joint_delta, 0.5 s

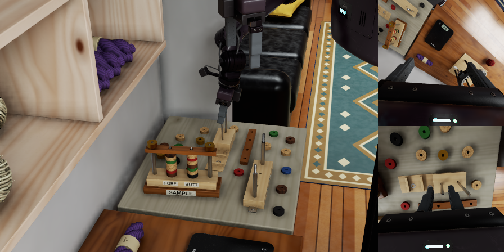R joints -12 62 -18 107 -58 -41 -53, 347 -365 118, 15 -9 -98, -53 -85 0, 30. L joints 148 22 -133 89 -78 52 142, 504 173 586, 0 0 -100, 0 100 0, 110. Torso joints 931. Base. Camera 902 1121 1014, -25 -83 -50, -95 31 -4

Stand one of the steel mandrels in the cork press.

R497502501504500500503500 B500500500
